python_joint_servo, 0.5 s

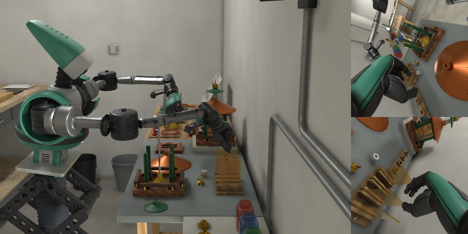R joints 97 18 -87 53 108 -49 -74, 708 -16 166, 50 0 -87, -1 100 0, 19, tips 15 30 125, 24 64 126, 7 64 125, -10 40 66, -21 39 60. L joints 121 79 -112 98 140 -66 -103, 498 292 203, 41 -21 -89, 21 97 -13, 18, tips 15 -24 124, 15 -70 126, 6 -43 74, -10 -40 66, -21 -39 59. Torso joints 226. Base. Camera 573 -1692 700, -4 97 -23, 100 4 -1
right.servo_j([1.690, 0.319, -1.516, 0.928, 1.889, -0.857, -1.283])
right.gripper.move(0.019)
right.move_thumb(0.015, 0.030, 0.125)
right.move_index(0.024, 0.064, 0.126)
right.move_middle(0.007, 0.064, 0.125)
right.move_ring(-0.010, 0.040, 0.066)
right.move_little(-0.021, 0.039, 0.060)
left.servo_j([2.118, 1.381, -1.948, 1.703, 2.444, -1.143, -1.790])
left.gripper.move(0.018)
left.move_thumb(0.015, -0.024, 0.124)
left.move_index(0.015, -0.070, 0.126)
left.move_middle(0.006, -0.043, 0.074)
left.move_ring(-0.010, -0.040, 0.066)
left.move_little(-0.021, -0.039, 0.059)
torso.move(0.226)
base.move(0.000, 0.000, 0.000)

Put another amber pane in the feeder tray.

right.servo_j([1.620, 0.318, -1.509, 0.924, 1.865, -0.809, -1.313])
right.move_index(0.024, 0.065, 0.126)
right.move_middle(0.007, 0.065, 0.125)
right.move_ring(-0.010, 0.040, 0.065)
right.move_little(-0.021, 0.039, 0.059)
left.servo_j([2.118, 1.382, -1.948, 1.704, 2.443, -1.143, -1.789])
left.move_ring(-0.010, -0.040, 0.065)
left.move_little(-0.022, -0.039, 0.059)
